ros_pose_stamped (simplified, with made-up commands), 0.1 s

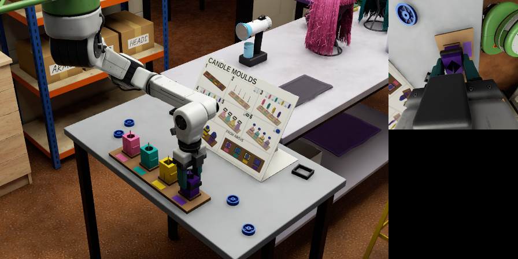R 566 -169 929, 0 0 -100, -100 0 0, 49. Base. Camera -291 -1131 1944, 57 62 -54, 74 -67 0
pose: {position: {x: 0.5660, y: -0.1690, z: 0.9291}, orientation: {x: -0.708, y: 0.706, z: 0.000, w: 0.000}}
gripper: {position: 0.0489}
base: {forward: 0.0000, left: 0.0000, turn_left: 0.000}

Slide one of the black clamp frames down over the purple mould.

pose: {position: {x: 0.5659, y: -0.1689, z: 0.9286}, orientation: {x: -0.708, y: 0.706, z: 0.000, w: 0.001}}
gripper: {position: 0.0626}
base: {forward: 0.0002, left: 0.0000, turn_left: 0.000}
